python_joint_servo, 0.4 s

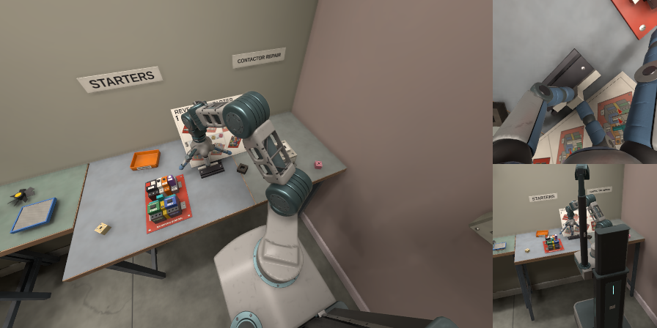R joints 35 -63 33 91 0 57 28, 578 102 53, 0 -1 -100, 100 -2 0, 11, tips 0 -14 158, 124 0 138, 0 15 158, -124 0 138. Torso joints 589. Base. Camera 10 132 696, 58 -25 -78, -40 -92 0
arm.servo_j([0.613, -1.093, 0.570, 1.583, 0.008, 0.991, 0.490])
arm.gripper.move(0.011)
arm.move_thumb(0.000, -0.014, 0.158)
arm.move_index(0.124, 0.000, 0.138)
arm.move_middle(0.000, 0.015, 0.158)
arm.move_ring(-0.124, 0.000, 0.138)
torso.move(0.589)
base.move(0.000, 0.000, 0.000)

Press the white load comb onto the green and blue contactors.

arm.servo_j([0.604, -1.084, 0.525, 1.570, 0.009, 1.048, 0.490])
arm.gripper.move(0.000)
arm.move_thumb(0.000, 0.009, 0.142)
arm.move_index(0.118, 0.000, 0.143)
arm.move_middle(0.000, -0.021, 0.131)
arm.move_ring(-0.118, 0.000, 0.144)
